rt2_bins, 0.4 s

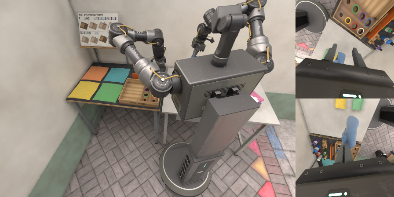R 466 -118 1241, 11 12 -99, -99 1 -11, 3. L 447 154 1176, 13 -12 -98, 99 1 13, 49. Base. Camera -416 405 1855, 66 -10 -74, -22 -97 -6

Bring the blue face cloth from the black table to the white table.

0 128 128 128 128 128 128 252 132 123 126 122 138 116 142 128 128 128
